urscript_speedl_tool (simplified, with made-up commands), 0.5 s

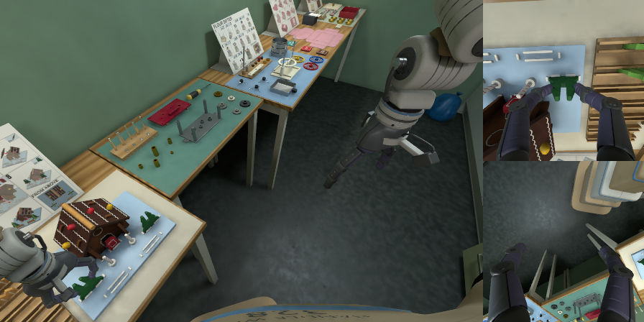R 246 362 278, 0 100 0, -93 0 -37, 123, tips 0 -70 146, 0 70 147. L -403 609 116, 0 100 0, -51 0 -86, 30, tips 0 23 146, 0 -23 146. Base. Camera 673, 0 76 65, 100 0 0

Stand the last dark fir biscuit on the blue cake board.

right: speedl(in_tool([0.000, 0.000, 0.000, 0.00, 0.00, 0.00]), a=5)
right: rq_move(7)
right: set_thumb([0.000, 0.000, 0.000])
right: set_index([0.000, 0.000, 0.000])
left: speedl(in_tool([0.001, -0.001, -0.002, 0.00, 0.00, 0.00]), a=5)
left: rq_move(160)
left: set_thumb([0.000, 0.041, 0.006])
left: set_index([0.000, -0.046, 0.009])
set_base([0.000, 0.000, 0.000])
